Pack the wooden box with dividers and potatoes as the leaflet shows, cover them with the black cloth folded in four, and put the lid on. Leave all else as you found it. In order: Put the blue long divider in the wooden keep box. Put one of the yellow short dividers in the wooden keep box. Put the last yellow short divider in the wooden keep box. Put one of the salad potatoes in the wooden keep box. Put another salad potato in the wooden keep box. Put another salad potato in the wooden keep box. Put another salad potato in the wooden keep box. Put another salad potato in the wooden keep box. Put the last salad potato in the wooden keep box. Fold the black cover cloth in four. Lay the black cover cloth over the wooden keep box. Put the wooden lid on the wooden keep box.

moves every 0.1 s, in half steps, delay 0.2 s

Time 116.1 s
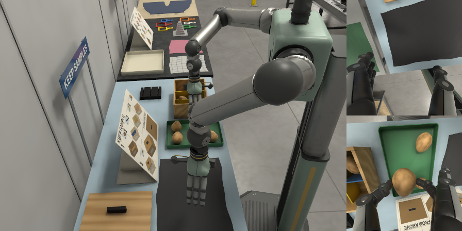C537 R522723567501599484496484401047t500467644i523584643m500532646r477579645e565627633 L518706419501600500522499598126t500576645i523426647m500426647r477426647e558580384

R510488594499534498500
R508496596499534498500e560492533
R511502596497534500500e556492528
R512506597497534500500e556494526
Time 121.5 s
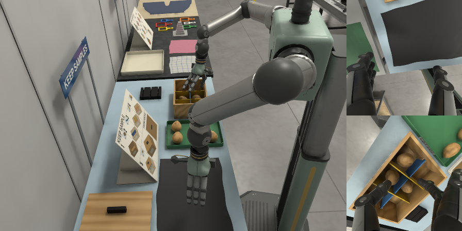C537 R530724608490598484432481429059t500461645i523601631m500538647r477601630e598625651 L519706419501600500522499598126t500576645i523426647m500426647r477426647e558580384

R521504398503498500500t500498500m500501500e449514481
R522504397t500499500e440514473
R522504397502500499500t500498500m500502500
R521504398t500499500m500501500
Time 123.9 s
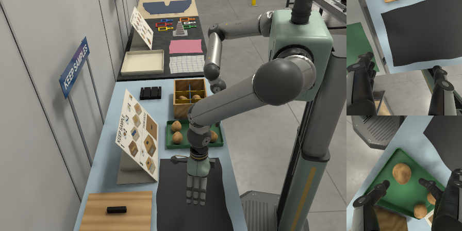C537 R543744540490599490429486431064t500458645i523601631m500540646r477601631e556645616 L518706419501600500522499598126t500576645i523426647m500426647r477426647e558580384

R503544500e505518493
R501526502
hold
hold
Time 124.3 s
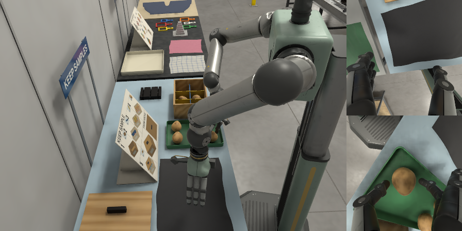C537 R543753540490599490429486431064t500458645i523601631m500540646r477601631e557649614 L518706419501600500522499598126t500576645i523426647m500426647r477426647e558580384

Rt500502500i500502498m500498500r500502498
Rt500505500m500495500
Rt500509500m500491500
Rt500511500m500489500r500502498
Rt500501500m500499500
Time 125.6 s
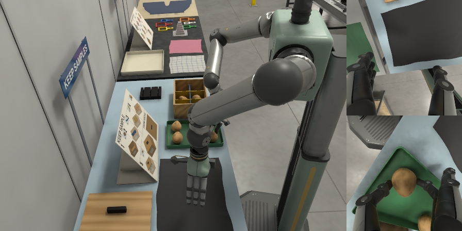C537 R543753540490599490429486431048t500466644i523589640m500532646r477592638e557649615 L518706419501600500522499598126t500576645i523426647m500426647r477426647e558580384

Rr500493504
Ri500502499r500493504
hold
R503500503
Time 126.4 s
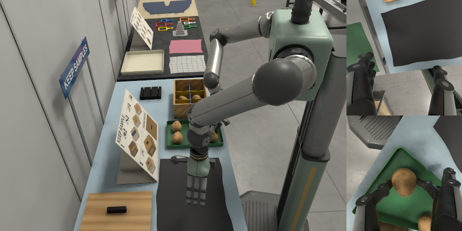C537 R543753540490599490429486431048t500466644i523588640m500532646r477579645e557649615 L518706419501600500522499598126t500576645i523426647m500426647r477426647e558580384

R500430503
R499414508
R489422536
R477438565502500499500e519442547
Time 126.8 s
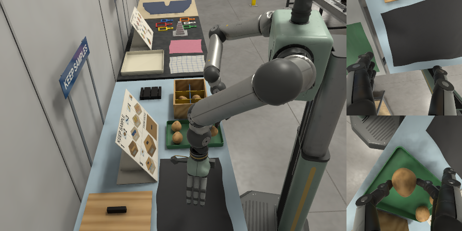C537 R543742540490599490429486431048t500466644i523589640m500532646r477579645e556645616 L518706419501600500522499598126t500576645i523426647m500426647r477426647e558580384

R471458586503502497500
R466472595
R464480597
R463478595502502499500
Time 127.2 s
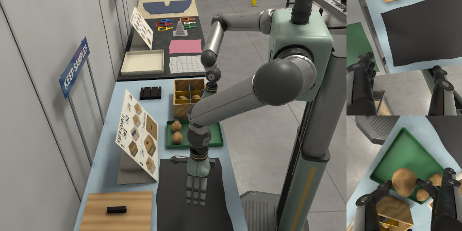C537 R537730555491599491428488431048t500466644i523589640m500532646r477579645e560633626 L518706419501600500522499598126t500576645i523426647m500426647r477426647e558580384

R459478593
R453482590503502500500e529474525
R445484589504502499500e516474515
R440486583e505480506
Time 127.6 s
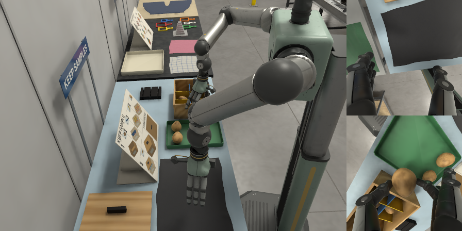C537 R528726576492599492428489432048t500466644i523589640m500532646r477579645e571628637 L518706419501600500522499598126t500576645i523426647m500426647r477426647e558580384

R436488579e497486500
R436488576502502499500
R445490565
R458490549
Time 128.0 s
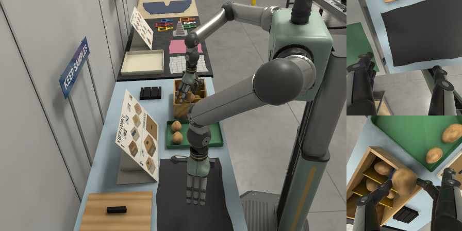C537 R512723596493600494427491432048t500466644i523589640m500532646r477579645e573623639 L518706419501600500522499598126t500576645i523426647m500426647r477426647e558580384

R478494527
hold
hold
hold
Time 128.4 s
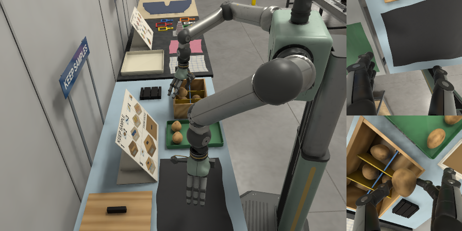C537 R506722603493600494427491433048t500466644i523589640m500532646r477579645e571622638 L518706419501600500522499598126t500576645i523426647m500426647r477426647e558580384

hold
hold
R500520500
R497544500
R498562501
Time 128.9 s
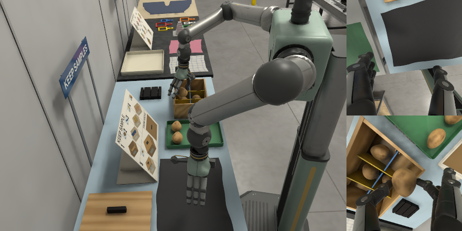C537 R506723602493600494427491433048t500466644i523589640m500532646r477579645e571623638 L518706419501600500522499598126t500576645i523426647m500426647r477426647e558580384

R498564501
R501556502
R503546500501502502500e488522486
R503540500e488516486
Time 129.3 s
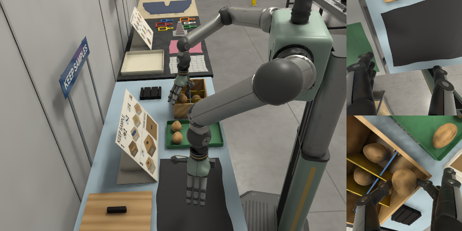C537 R505735603493600494427491433048t500466644i523589640m500532646r477579645e569629636 L518706419501600500522499598126t500576645i523426647m500426647r477426647e558580384

R503534500
R503518500
Rt500525493m500463486r500499500
R501498502t500509498m500486497
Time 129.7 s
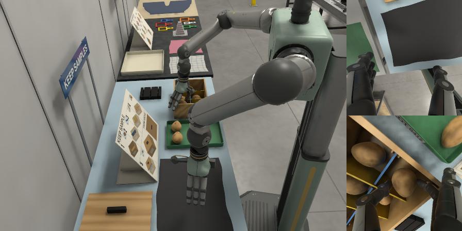C537 R505745602493600495426491433048t500466644i523589640m500532646r477579645e568633633 L518706419501600500522499598126t500576645i523426647m500426647r477426647e558580384

Rt500499500m500500501r500501500
Rm500501500r500501500
Rt500499500
Rm500501499
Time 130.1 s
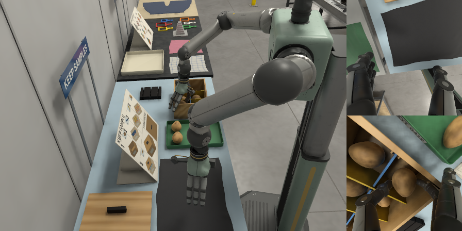C537 R505745603493600495426491433051t500465644i523589640m500534647r477579645e568633633 L518706419501600500522499598126t500576645i523426647m500426647r477426647e558580384

hold
hold
R502472499m500503500
R502444499t500499500m500504500
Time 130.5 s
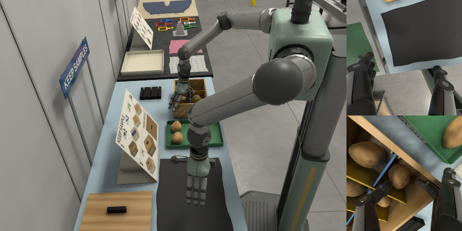C537 R505745603493600495426491433050t500464644i523589640m500533646r477580645e568633633 L518706419501600500522499598126t500576645i523426647m500426647r477426647e558580384

R503424500t500498500m500505500
R503418495i500503498m500503500r500504498
R495434467497508500500t500496500i500507495m500503500r500512493
R489458435497518500500i500510493m500501500r500514492e472486479
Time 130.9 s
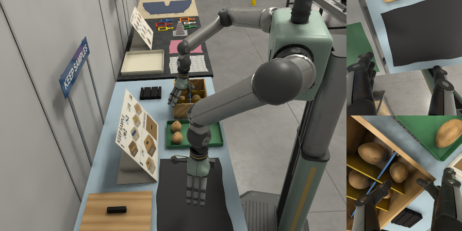C537 R505735602492600495426491433054t500464644i523589640m500536646r477580645e569628636 L518706419501600500522499598126t500576645i523426647m500426647r477426647e558580384

R485482412498524501500t500496501i500508493m500502501r500513492e456500464
R481498398497526503500t500498501i500507494r500510492e450512454
R481510392497528503500t500497500i500507494m500502500
R482510397497528503500i500507493
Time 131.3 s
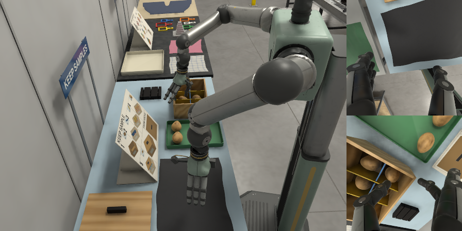C537 R502725587491599495418489444061t500460645i523596635m500539647r477595636e562626630 L518706419501600500522499598126t500576645i523426647m500426647r477426647e558580384

R485508412497522503500t500498500i500504496m500502500r500504497
R490504433498518504500i500503497
R497502463i500502498m500501500
R501498492498502501500i500502498r500504496
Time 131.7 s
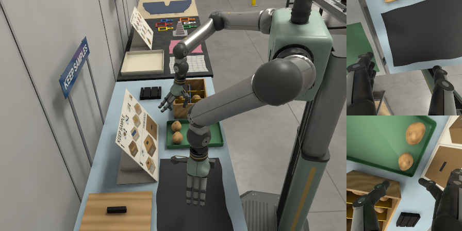C537 R498727566488599495409487461065t500458645i523599632m500540647r477596635e554631619 L518706419501600500522499598126t500576645i523426647m500426647r477426647e558580384

R503498503r500504496
hold
Ri500502498r500502498
hold
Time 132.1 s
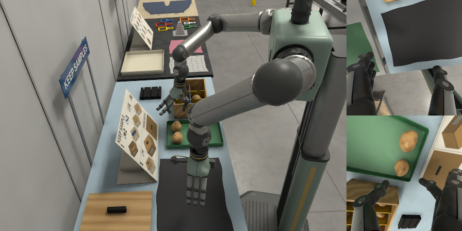C537 R498728563487599495408486464066t500457645i523597634m500541647r477598633e553631618 L518706419501600500522499598126t500576645i523426647m500426647r477426647e558580384

hold
Rr500505495
R503502503500502500500
R501524502500512500500
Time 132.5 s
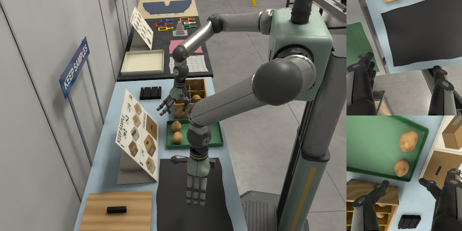C537 R498728563487599495408486463066t500457645i523596635m500541647r477597634e553631618 L518706419501600500522499598126t500576645i523426647m500426647r477426647e558580384

R499548498500520500500
R499562498500524500500e493536477
R499568498500524500500e495538475
R500562500e499536480
